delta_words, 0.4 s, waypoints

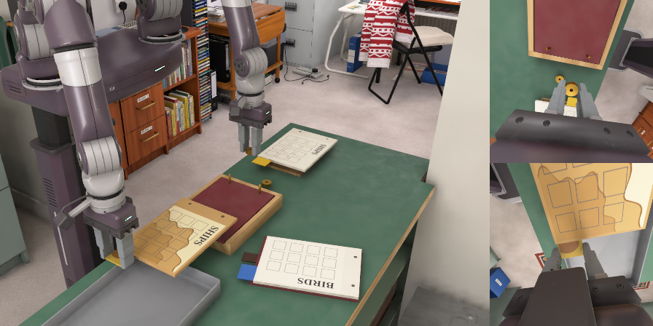R -252 661 791, 1 100 1, 84 0 -55, 43. L 11 625 1162, 0 100 -1, -84 1 54, 24. Base. Camera 747, 0 50 87, 100 1 0

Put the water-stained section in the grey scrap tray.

R left 50 near 90 tipaway 0 close 10 L away 1 close 24 B500500500
